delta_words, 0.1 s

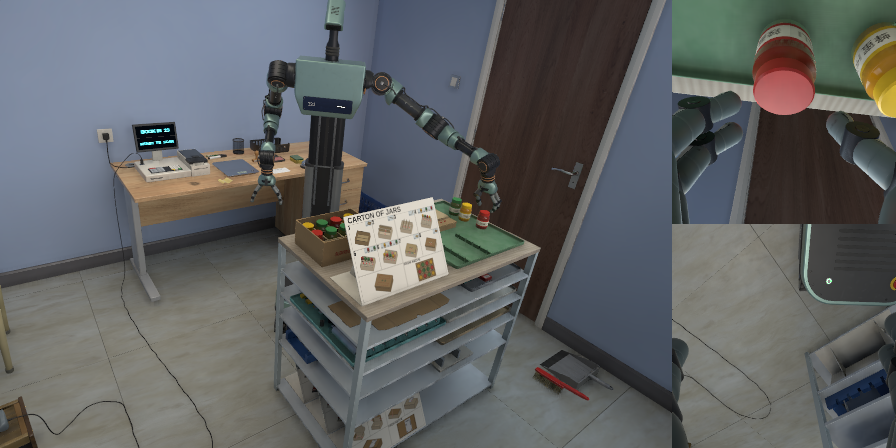R -280 949 2116, 1 100 0, 100 -1 5, 126, tips 0 -75 146, 12 74 147, -12 74 147. L 769 776 1869, 26 94 23, -65 0 76, 57, tips 0 38 146, 12 -36 146, -12 -36 146. Base. Camera 1751, 4 45 89, 100 -9 0

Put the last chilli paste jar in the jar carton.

R right 0 tipaway 0i500500500m500500500 L left 2 near 1 tipaway 0 open 1t500500500i500500500m500500500 B500500500
